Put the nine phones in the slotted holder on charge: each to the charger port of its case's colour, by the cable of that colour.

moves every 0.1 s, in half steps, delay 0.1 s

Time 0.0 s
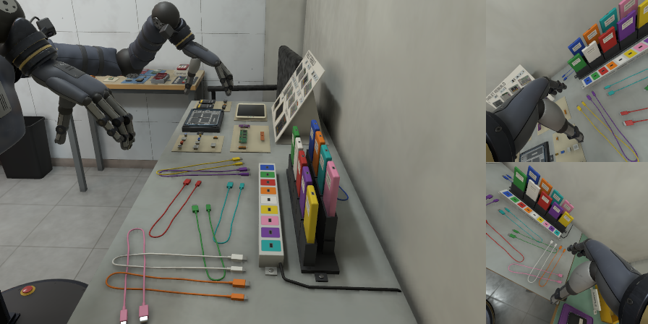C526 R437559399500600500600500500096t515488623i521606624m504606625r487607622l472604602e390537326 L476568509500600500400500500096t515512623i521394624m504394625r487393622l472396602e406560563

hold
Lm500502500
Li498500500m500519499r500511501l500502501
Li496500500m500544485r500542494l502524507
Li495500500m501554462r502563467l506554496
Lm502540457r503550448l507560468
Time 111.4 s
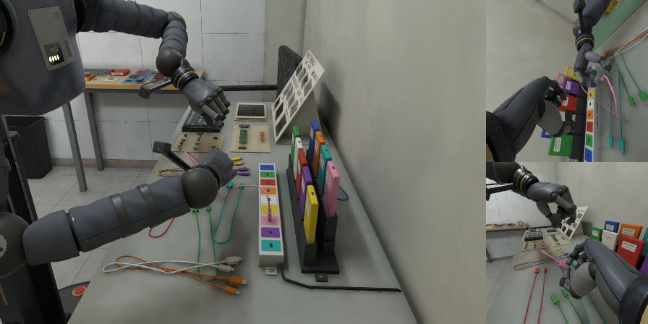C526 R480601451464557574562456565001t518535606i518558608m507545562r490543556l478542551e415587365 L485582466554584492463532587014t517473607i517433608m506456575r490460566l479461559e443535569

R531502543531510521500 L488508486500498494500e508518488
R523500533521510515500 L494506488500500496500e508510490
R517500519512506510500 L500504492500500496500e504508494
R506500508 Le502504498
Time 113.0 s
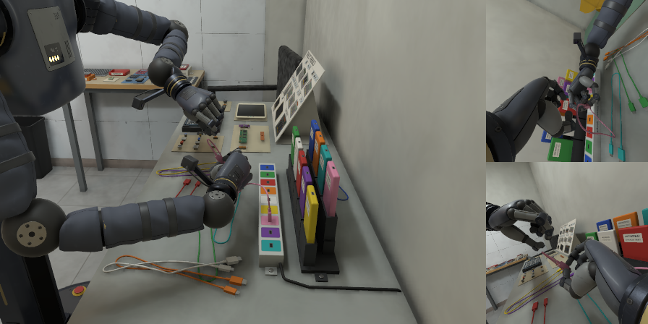C526 R487600460464534587573453549001t518535606i518558608m507545562r490543556l478542551e416590377 L484584463558581492463534586014t517473607i517433608m506456575r490460566l479461559e444538567

L512530494494500504500
L512544490494500504500i500505500
L508546486494500502500t500498500
L502540486
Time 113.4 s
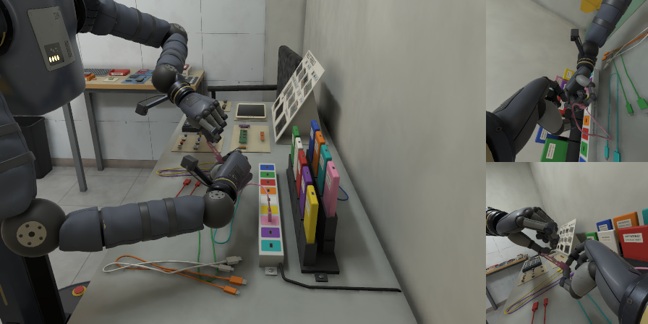C526 R487600460464534587573453549001t518535606i518558608m507545562r490543556l478542551e416590377 L486591461556582490462536585007t518469607i518438608m506456575r490460566l479461559e443544566

L500526488t500501499i500502499m500500499r500500499
L500514494t500495497i501508497m500500497r500500498l500499498
L500504498t500500499i500502499m499500500r500500499l500499500
Lt501494498i501505498m500500499r500500498l500500499
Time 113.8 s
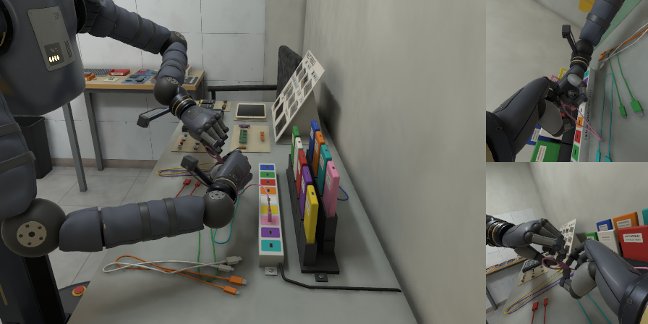C526 R487600460464534587573453549001t518535606i518558608m507545562r490543556l478542551e416590377 L486596459556582489462537585002t518466605i519443606m506456573r490460565l479461558e443547564

Lt500502502i499496502m500500502r500500501l500500501
hold
Ll500500501
hold
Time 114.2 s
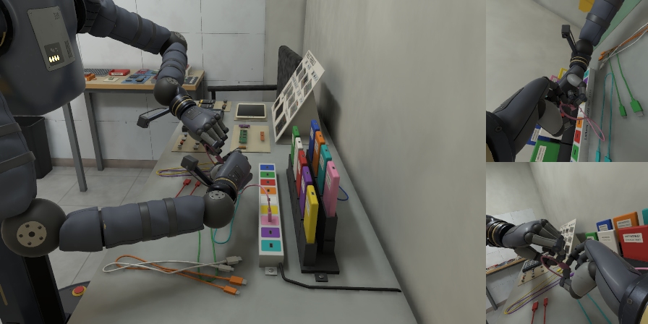C526 R487600460464534587573453549001t518535606i518558608m507545562r490543556l478542551e416590377 L486595459556582489462537585004t518467606i518440608m506456574r490460566l479461559e443547564

Lt500495500i501505500
L502500500
Li501505500
L502500500i500505500
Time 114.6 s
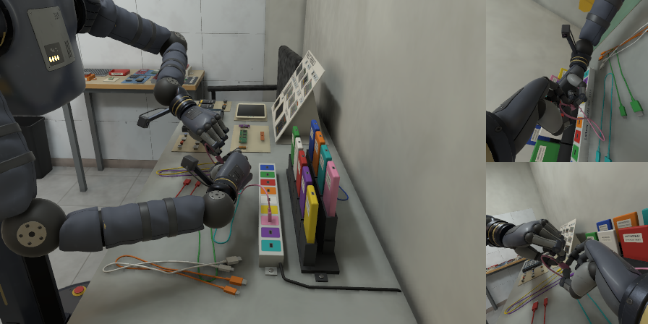C526 R487600460464534587573453549001t518535606i518558608m507545562r490543556l478542551e416590377 L486595459556582489462537585000t518463607i519444608m506456574r490460566l479461559e443547564

Lt500502499i500501499
Lt501492494i502510493m500500498r500500498l500500499
Lt502482488i504518487m500500497r500500497l501500497
Lt504477484i505521484m500500497
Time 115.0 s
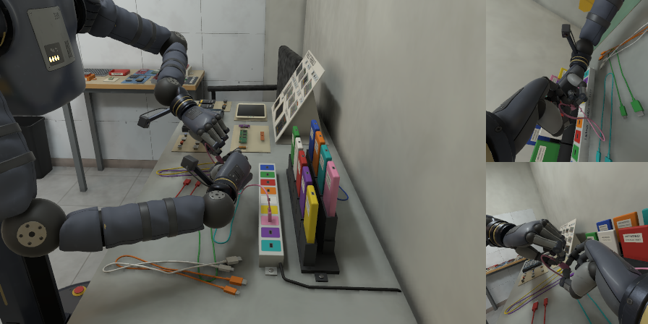C526 R487600460464534587573453549001t518535606i518558608m507545562r490543556l478542551e416590377 L486595459556582489462537585000t517463605i519447607m506456573r490460564l479461558e443547564

Lm500500497r500500497l501499497
Li505521483m500500497r500500497
Lt503477484i505522483m500500497l500500498
Lm500500497r500500497l500500498
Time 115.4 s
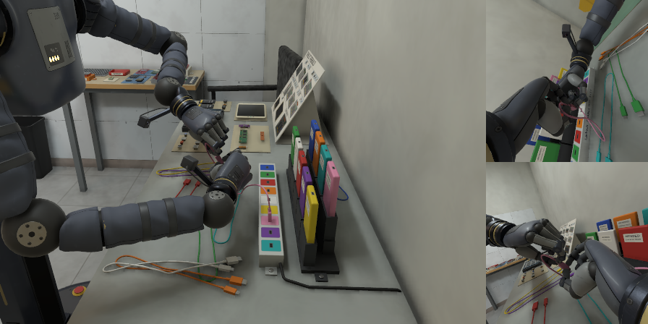C526 R487600460464534587573453549001t518535606i518558608m507545562r490543556l478542551e416590377 L486595459556582489462538585000t518462606i519447608m506456569r490460561l479460555e443547564

Rt500514492i503485490 Lm500500497l500500498
R500498500t500506497i501493496 Lt504476483i506523482m500500497r500499497l500499498
R498496500t500499500i500501500
R500496496t500498500i499502500 Li506523481m500500497l500499498
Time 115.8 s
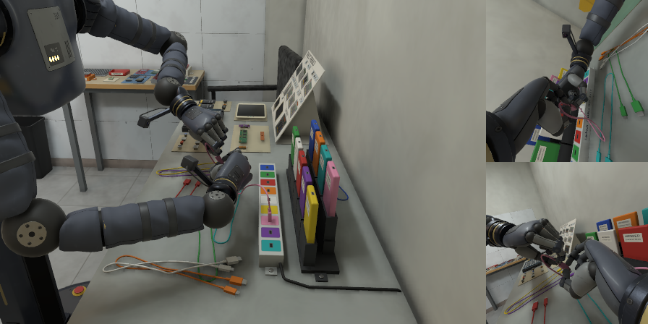C526 R487600460464534587574453549002t518534607i518557608m507545562r490543556l478542551e416590377 L486595459556582489462538585000t518462606i519447608m507456565r490459558l479459552e443547564

R504498492t501497500i500504500 Lm500499498r500499499
R515500477t500496500i499505500 L512490490
R525498461t499490501i498511500m500499505r500499502l500499501 L527476477
R532494445t498483502i498518500m500499506r500498506l500498505 L547460462500498502500m500500499r499499499e549474464
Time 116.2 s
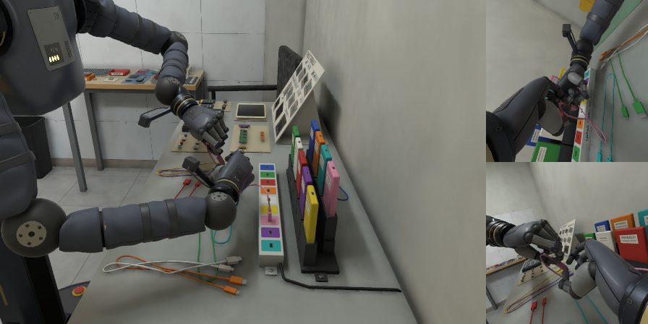C526 R490600456464534587573453549011t518529607i518564608m507545563r490543556l478541551e418589375 L489593457556582488462538585000t518462606i519447608m507455563r490458557l478459551e446546562

R534492439t497483509i498523512m500500506r500498504l500499504 L560450450498494504500e562466450
R536490433494498496500t497485512i498515513m500500506r500497504l501499506 L570440444496482512500
R536488429486498492500i499508509m500500505r500498504 L574438442495468520500
R525484415476496487500m500499504l501499504 L572438442493458524500
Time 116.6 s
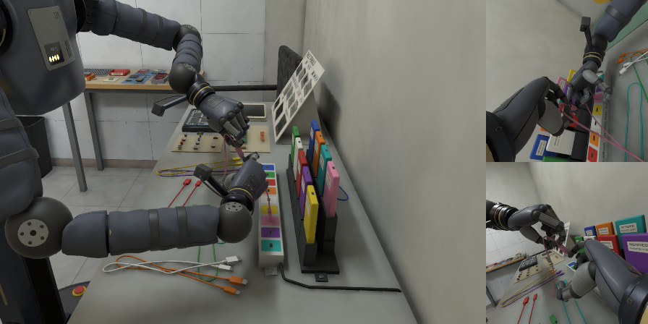C526 R497598442464539585572453552041t514509619i515587621m507544572r490539562l479539557e423585369 L503582446550587493449536578000t518462606i519447608m507455562r490458556l478459551e460539549

R511482400469496483500t499498501l500500502 L568440442491454526500
R495478394463494481500t501498501r500500502 L564444446491452526500
R483478397459494479500m500500501r500501501e485456410 L564448450491452526500e543470399
R475480403457494477500t501499500r500501501e477452411 L570454452491452528500
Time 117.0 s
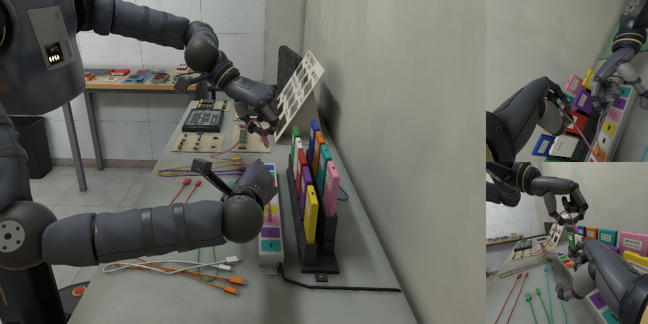C526 R497595419468564570564460566044t515506620i515587621m507543574r490540565l478539559e423576352 L517571435532595502419526553000t518462606i519447608m507455562r490458556l478459551e470534528

R471482405457494477500 L576460451491452528500
R471482409457492477500r500500501 L583472453491454526500
R473482411457492477500 L589482455493456524500
R473484413459494479500 L585498461493462520500e500466392
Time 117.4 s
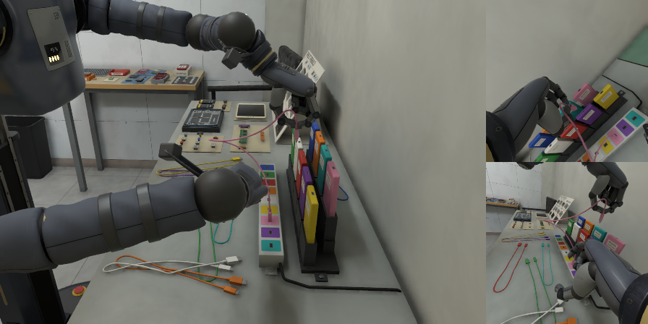C526 R492592399479587544554473579044t515506620i515587621m506543574r490540566l478539560e416566336 L533564425510599503403510521000t518462606i519447608m507455562r490458556l478459551e474528504

R473484413461494479500 L577510467495470516500e495456396
R471484409461494479500 L563520478496480508500e491466414
R471484405461494479500 L544528487498490502500e488488442
R471486407465494483500 L524532495e493506468
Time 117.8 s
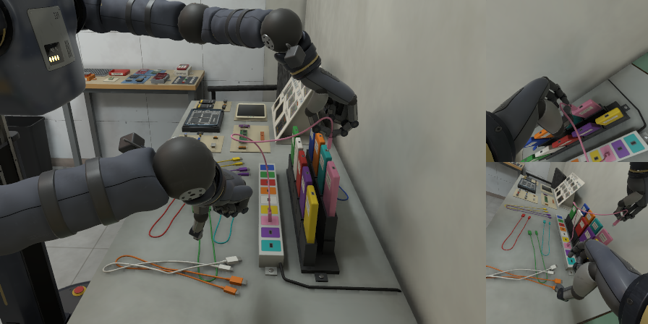C526 R486589378492598517548489587044t515506620i515587621m506543574r490540566l478539560e407554324 L545568419500600501400500505000t518462606i519447608m507455562r490458556l478459551e472522485

R475486417472494487500 L512528500e496510488
R480490433480496491500 L504520502
R486494452488498494500 L502512502
R491496472494500496500
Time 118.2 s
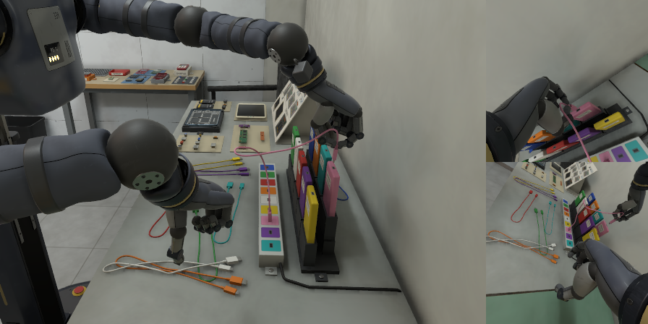C526 R482587362500600501545499589044t515506620i515587621m506543574r490540566l478539560e399544318 L547573418501600501400501505000t518462606i519447608m507455562r490458556l478459551e472523484

R496498488 L500502500
hold
L500500502
hold
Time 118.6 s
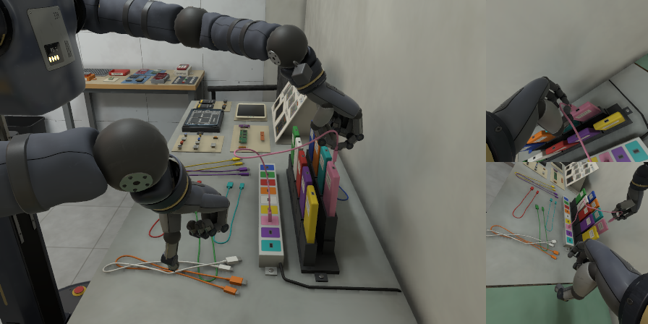C526 R482587361501600500545500589044t515506620i515587621m506543574r490540566l478539560e398542317 L547573418502600501400502505000t518462606i519447608m507455562r490458556l478459551e472524484

hold
hold
hold
hold
L498506500502492492500
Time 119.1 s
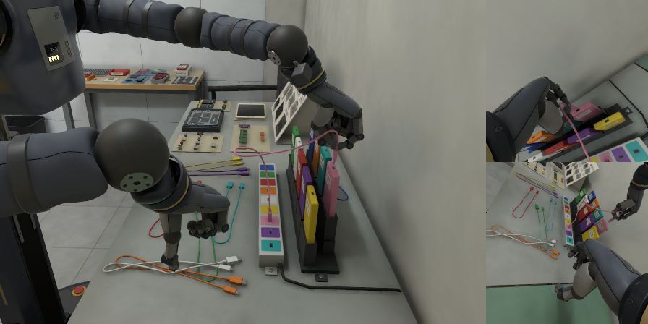C526 R482587361500600500545500589044t515506620i515587621m506543574r490540566l478539560e398542317 L547573418502600501400502505000t518462606i519447608m507455562r490458556l478459551e472523484

L498510502504486486500
L498512500504490490500
L498510500
L498512500500498500500
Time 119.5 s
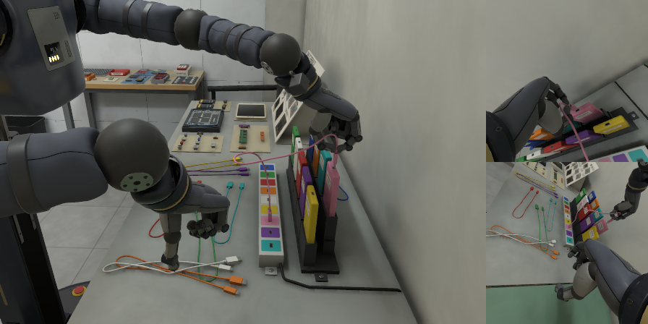C526 R482587361500600500545500589044t515506620i515587621m506543574r490540566l478539560e398542317 L547575418508600503400508498000t518462606i519447608m507455562r490458556l478459551e471525483

L500512502
L500514502
L498518502
hold
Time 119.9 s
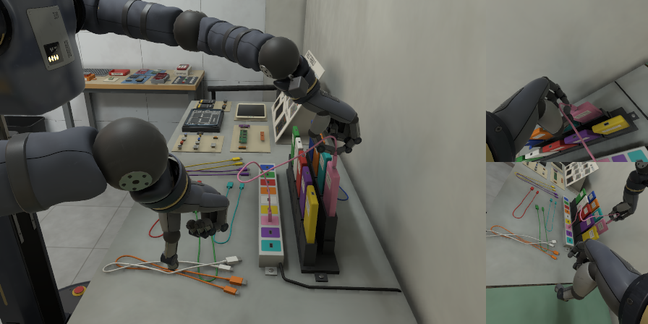C526 R482587361501600500545500589044t515506620i515587621m506543574r490540566l478539560e398542317 L547576419509600503400509498000t518462606i519447608m507455562r490458556l478459551e471526483

L500518500
hold
hold
hold
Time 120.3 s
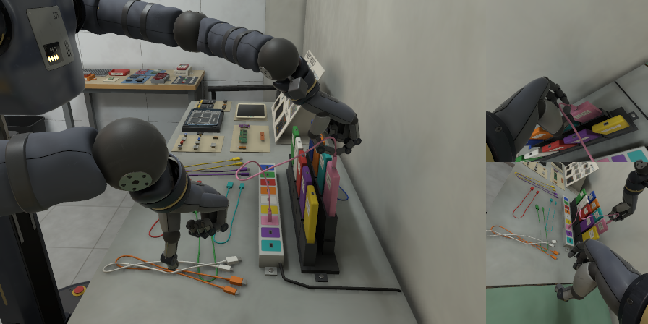C526 R482587361501600500545500589044t515506620i515587621m506543574r490540566l478539560e398542317 L547576419509600503400509497000t518462606i519447608m507455562r490458556l478459551e471526483

hold
L500520500
L498526500
L498530500
L500528502
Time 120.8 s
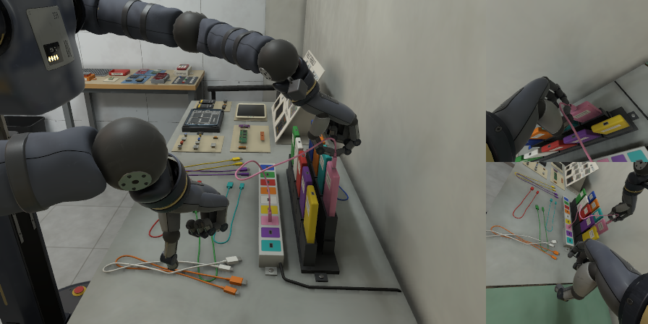C526 R482587361501600500545500589044t515506620i515587621m506543574r490540566l478539560e398542317 L546577419509600503400509497000t517462606i519447608m507455562r490458556l478459551e471527483

hold
hold
hold
R511504518500494500500t500505494i501492487 L500522500t504478485i505520484m500500501r500499500
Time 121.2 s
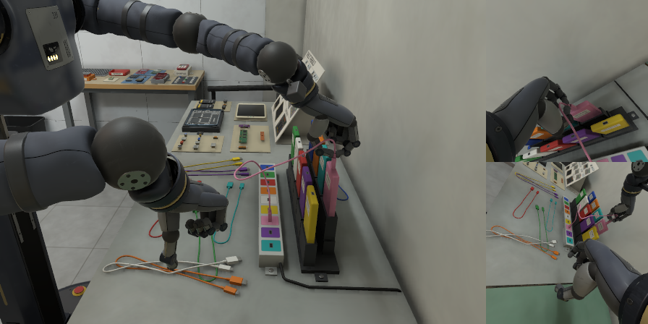C526 R481586361501600500545500589044t515506620i515587621m506543574r490540566l478539560e398542317 L546578419509600502400509497000t517462606i519447608m507455562r490458556l478459551e471527483

R519508539500486498500t501512486i501489486 L500518500t502489493i502508493m500501505r500501504l500500503
R528514561500476496500t501511487i501490489 Lt500503500i499493499m500501509r500502508l501502507
R532518573500466494500t501509492i501490497 L500516500t500510503i498488501r500501506l500501505
R533522581500458492500t501508498i501488500 L500510500t500513504i498487502r500500503
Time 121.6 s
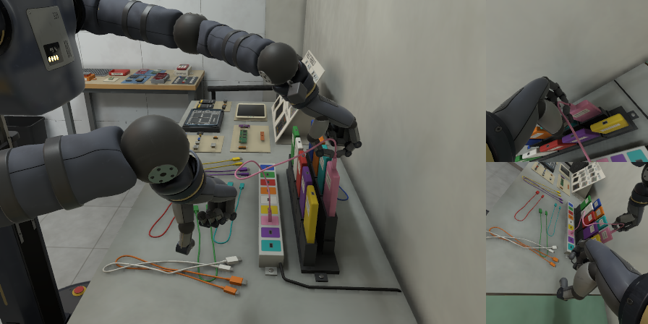C526 R486589372503600500530499595024t516519606i516573608m506543574r490540566l478539560e407551323 L546578419508600503400508497000t517462603i518441606m507457570r490459563l478460557e471527483

R531526581500452490500i500499500 L500502500t501514506m500500502r500500502l500500502
R529536579500450490500t501507498i501495497m500500498r500500498l501500499 L500492502t501509502i500498500m500500503r500500502
R526544575500448488500t500502500i500497500m499500500r500501500l501500500 L498474504t500500499i500501500r500500502
R524552573500450488500t500501500i500497500 L494462508l501500501
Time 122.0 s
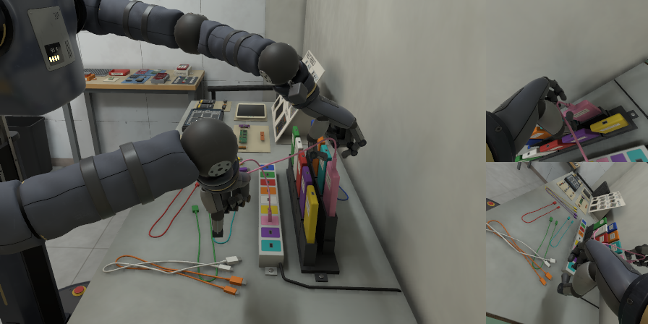C526 R493596389510599502494498600012t517527605i518566606m506543573r490540565l479539559e422561335 L546577419508600503400508497015t518475607i517434608m507457574r490459565l478460558e472526484

R522560567500454490500t500505499i501491498m500500498r500500499l500500499 L490452512t500497499r500501501
R520566553500464492500t501502500i500499500m500500501r500499500l500500501 L485446517l500501501e511472534
R515566538500474494500t501506498i501494498m500500499r500500499l500500499 L475446523t500499500l500501501e513470544
R509556524500486496500t500500501i499503502m500500502r500500501l500500501 L453464536e512484570
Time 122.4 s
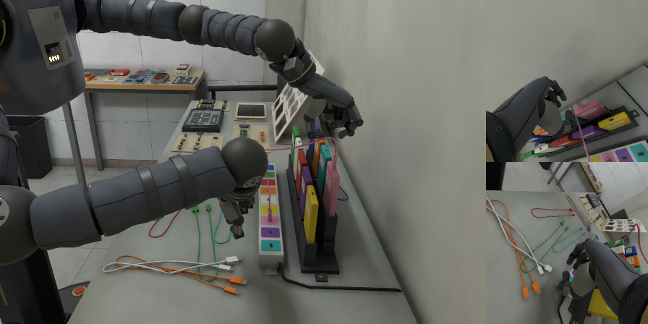C526 R498610401515599506466500594007t518530605i518562606m506543573r490540565l479539559e430566346 L543566422508600503400508498012t518472606i517434608m507457574r490460566l478461560e474521491

R502542514t500499501 L430484548500502498500e511500590
R500526508 L408496561500502496500e505506604
R500516506500500500500 L396498569500502494500e499504604
L390498574500502494500
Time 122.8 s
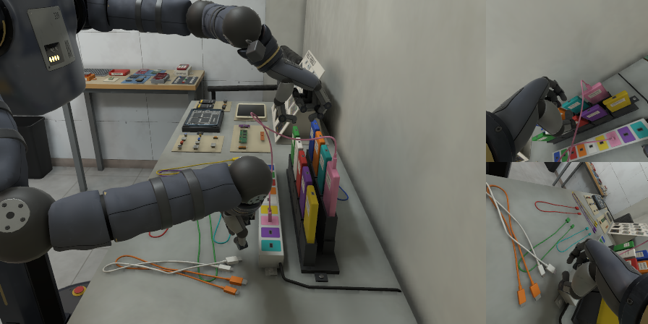C526 R498617403516599506464500593009t518530606i518564608m506543574r490540566l479539560e431568348 L525563434512599502401512499012t518472607i517434608m507457574r490460566l478461560e475521512

L390498576500502494500
L399504581500502494500
L411512591500502492500e471512599
L433528604500502492500e460514609
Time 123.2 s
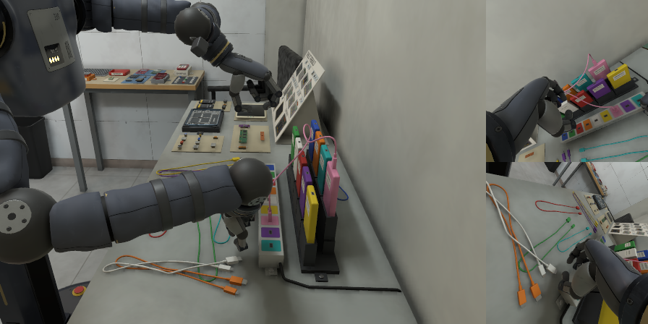C526 R498617403516599506464500593009t518530606i518564608m506543574r490540566l479539560e431568349 L505564452519598501402519500012t518472607i517434608m507457574r490460566l479461560e471524533

L456542612500502492500e448514616
L476554617500502494500e432520620
L488556616500502494500e418520619
L490556616500502492500e408510611
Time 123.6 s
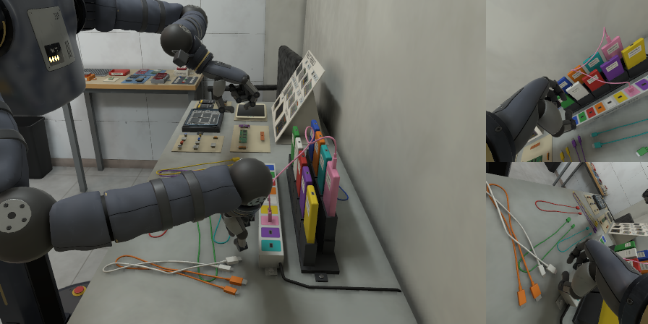C526 R498617403515599506464500593009t518530606i518564608m506543574r490540566l479539560e431568349 L499574476524597500403524502012t518472607i517434608m507457574r490460566l479461560e457527557

L490554614500502492500
L491548602500502494500
L493542586500502496500
L496530562
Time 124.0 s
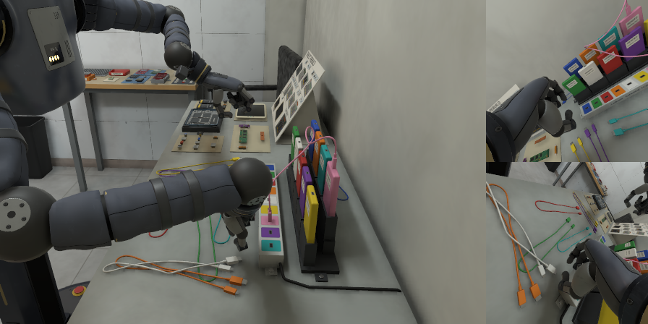C526 R498617403516599506464500593009t518530606i518564608m506543574r490540566l479539560e431568349 L497584498529596499404529503012t518472607i517434608m507457574r490460566l479461560e437528575

L497520542
L501510520
L500504506
hold
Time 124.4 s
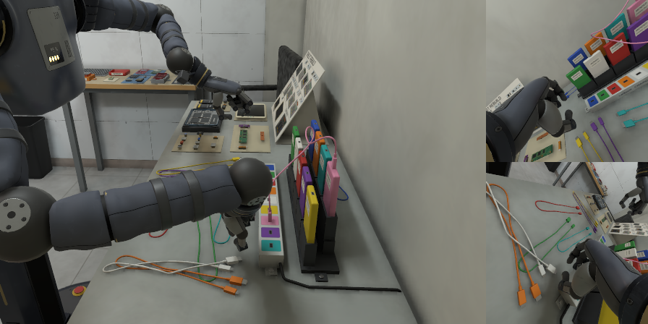C526 R498617403516599506464500593009t518530606i518564608m506543574r490540566l479539560e431568349 L497587503529596499404529503012t518472607i517434608m507457574r490460566l479461560e432527579

hold
R500514500
R498530500
R498546502502498498500
R498552502
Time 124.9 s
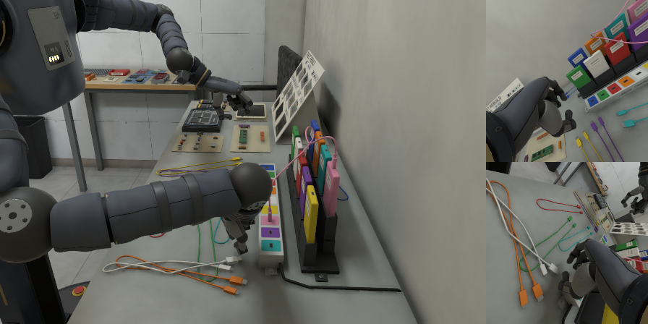C526 R498621403516599506464500593009t518530606i518564608m506543574r490540566l479539560e430570350 L497587503529596499404529503012t518472607i517434608m507457574r490460566l479461560e432527579

R498548502
R500536500
R500524500
R498516500
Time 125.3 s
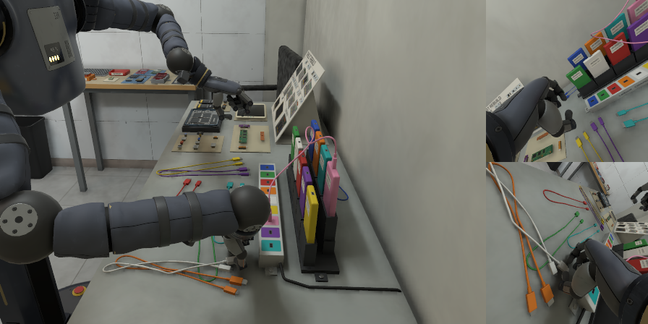C526 R498630404516598507463499593009t518530606i518564608m506543574r490540566l479539560e430572352 L497587503529596499404529503012t518472607i517434608m507457574r490460566l479461560e432527579

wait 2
Ri500501501
Ri500502501
Rt500504500i500497501 Lt500502500i500498500
Rt500505500i500496501
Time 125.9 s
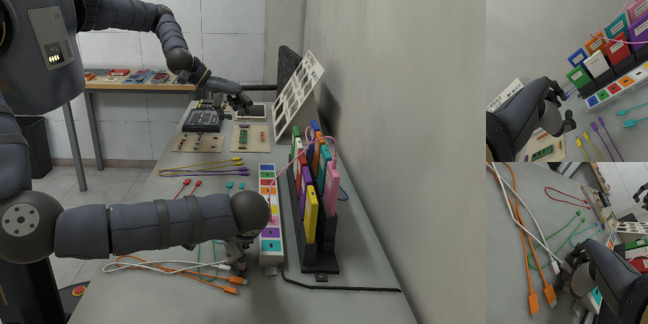C526 R498631404517598507463499593008t518530606i518563607m506543574r490540566l479539560e430572353 L497587503529596499404529503012t518472607i517434608m507457574r490460566l479461560e432528579

Li500499500
Rt500501500i500500501
R500506496t501504497i501494497m500500498r500500499l500500499
Rt501511493i502488493m500500497r500500497l500500497
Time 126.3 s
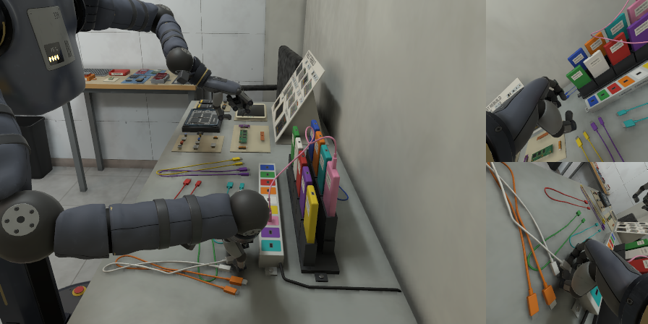C526 R498631404517598507463499593004t518533606i518561607m506543574r490540566l479539560e430572353 L497587503529596499404529503014t518473607i517433608m507457574r490460566l479461560e432528579

R500504498t502516491i503484491m500500497l501500497 L500500498
R500496498m500500497r500500497 L498498486500504498500
R500490498t502517491i503483491m500500497r500500497l501501498 L497494472502508496500
R500480498t502516492i501485492m500500497r500500497l500500498 L499492456506514494500e531502481
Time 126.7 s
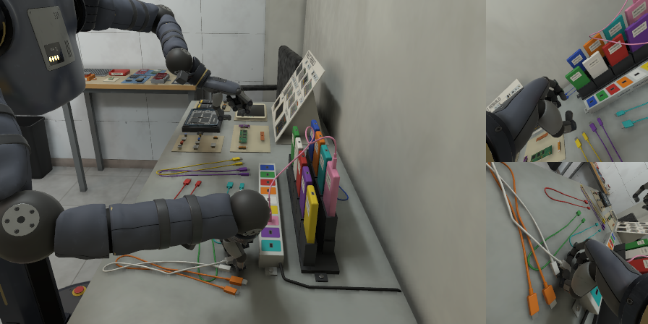C526 R498630404516598507463500593003t518534606i521560607m506543570r490540562l479540556e430572352 L496586501531595499405531506014t518473607i517433608m507457574r490460566l479461560e433528578

R500470498t501511494i500489494m500500497r500500497l500500498 L502490444508518494500
R500458500502502504500t500508496i501492496m500500497r500500497l500500498 L502490438510522492500
R500446500506508508500m500500497l500501498 L500490436512526492500
R502438504513516518500m500500497r500501498l500501498 L496490436512528490500
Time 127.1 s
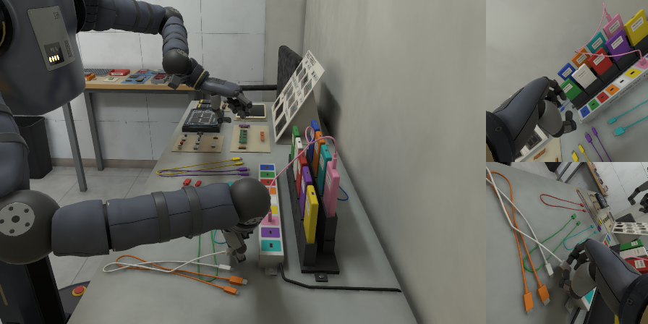C526 R498622404514599509466497594003t518533606i518560608m506543566r491540559l479540553e430570350 L497584488536593501409535523014t518473607i517433608m507457574r490460566l479461560e442530572

R500438508519522527500t501508496l500501498 L494490436512530490500
R499442518525528533500m500501498r499501498 L490492438512530490500e533500471
R495448528529534537500t501509495r499501499l500501499 L488492440512530490500e533496471
R491460536531534539500t501508496m500502499l500501499 L486490442512530490500
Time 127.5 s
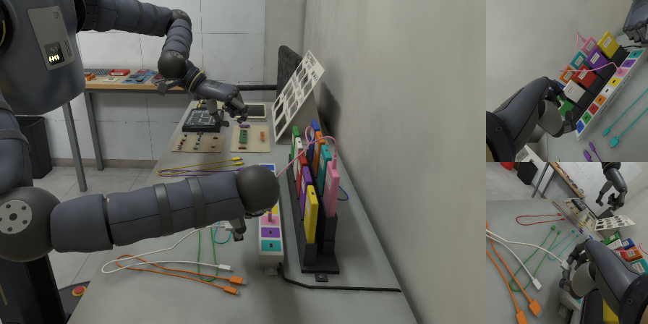C526 R497609408495597525488475596004t518533606i518560608m506544563r490541557l478541552e431570350 L495582475543590500419538545014t518473607i517433608m507457574r490460566l479461560e449530565

R489472542531534541500t501509496r500502499 L484490442512530490500
R488482546531534541500t501508496 L482492443512530490500
R488490548531536539500e470528511 L480494443512530490500
R486494548531536539500 L478494443512530490500e531490467
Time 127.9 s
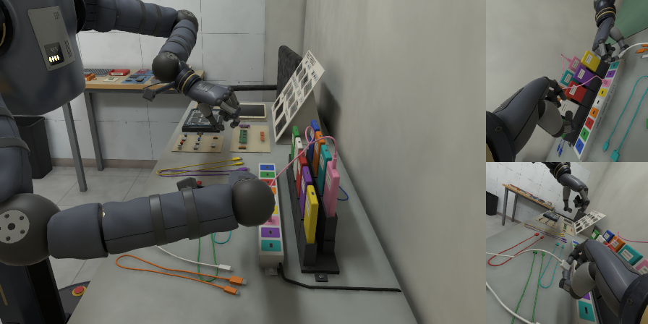C526 R494604418477584549523455587004t518533606i518560608m506545563r490543556l478542551e427575353 L492580463550587498435539565014t518473607i517433608m507457574r490460566l479461560e455530559

R484494549531534539500 L474496443512530490500
R482494553531534539500 L468500445512530490500
R482494557529534539500 L464506449512528490500
R482494557525530533500 L471514455510522492500
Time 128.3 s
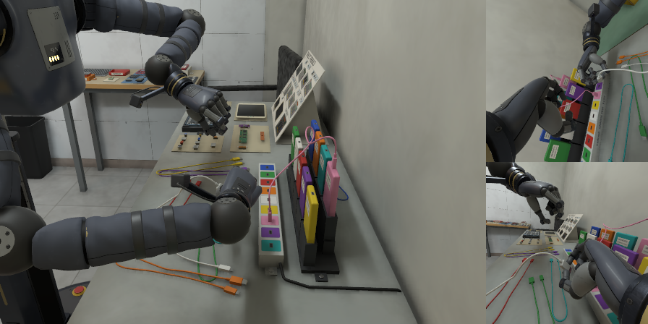C526 R490602430471562573556450566004t518533606i518560608m506545563r490543556l478542551e417582358 L486580451556583494453537580014t518473607i517433608m507457574r490460566l479461560e461530551

R484494551521526527500 L479518461508518494500
R485496543517518519500 L491518470506512496500e515504473
R489498532510512512500 L499512478502508498500e511498482
R495498518504506506500 L502506488
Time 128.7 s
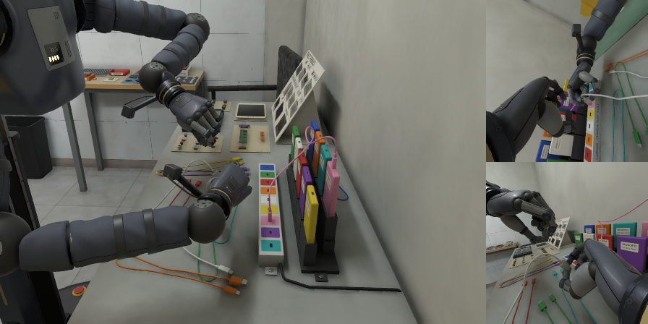C526 R487601440474548584572452550004t518533606i518560608m506545563r490543556l478542551e409587362 L483584444558581492463535586014t518473607i517433608m507457574r490460566l479461560e464531545

hold
L500500500500500500500
hold
hold
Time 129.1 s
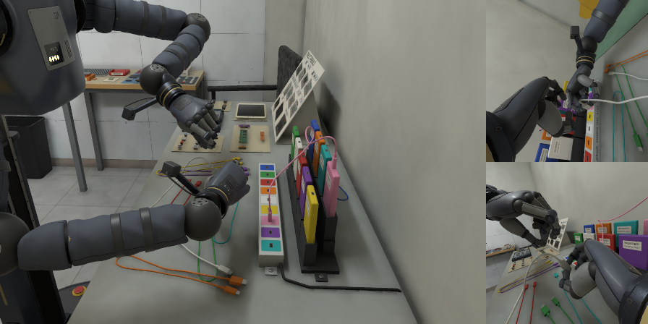C526 R487600441474548584573453549004t518533606i518560608m506545563r490543556l478542551e409587362 L483584443558581492463535586014t518473607i517433608m507457574r490460566l479461560e464531545

hold
hold
hold
hold
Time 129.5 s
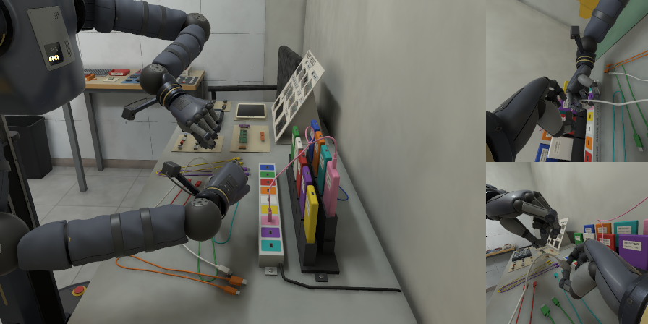C526 R487600441474548584573453549004t518533606i518560608m506545563r490543556l478542551e409587362 L483584443558581492463535586014t518473607i517433608m507457574r490460566l479461560e464531545

hold
hold
hold
L510512494506498512500t500495500i500505500
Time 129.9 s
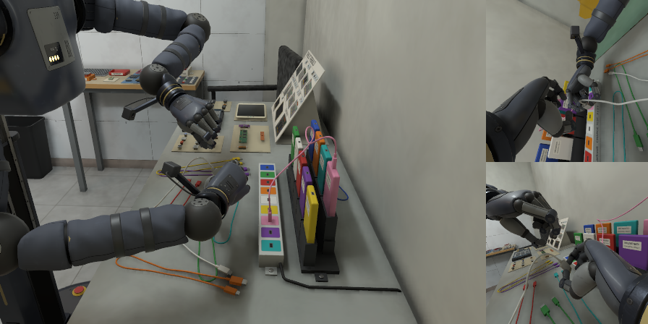C526 R487600441474548584573453550004t518533606i518560608m506545563r490543556l478542551e409587362 L483584443558581492463535586014t518473607i517433608m507457574r490460566l479461560e464531545

L518524487513496522500
L517536479513494524500i501505500
L511542480511494522500t500498500i500502500
L503538484506496514500t500502499i500502499
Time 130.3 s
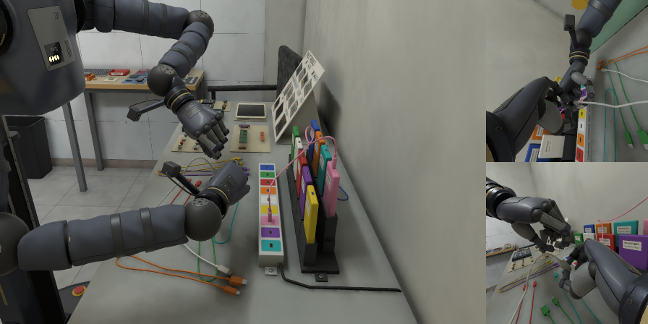C526 R487600441474548584573453549004t518533606i518560608m506545563r490543556l478542551e409587362 L486591440545590501456521587006t518468607i518438608m507457574r490460566l479461560e468530538

L498528490t500496497i501507497m500500498r500499498l500499498
L496516496t500500499i500502499m499500500r500499500l501500500
Lt501494498i501506498m500500498r500500499l501500498
Lt500501502i499496502m500500501r500500501l500500501
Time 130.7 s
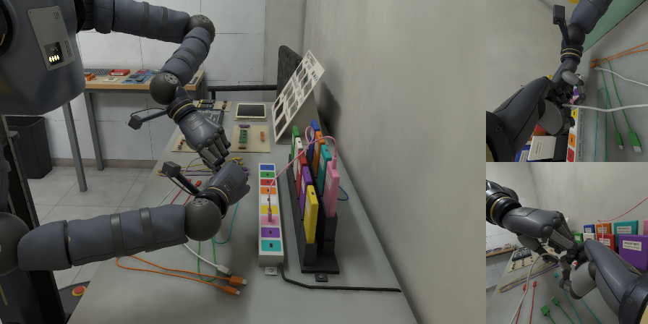C526 R487600441474548584573453550004t518533606i518560608m506545563r490543556l478542551e409587362 L486595439543590502455519587002t518466605i519442606m506457573r490459565l479461559e468532536

hold
Lr500500501l500500501
hold
hold
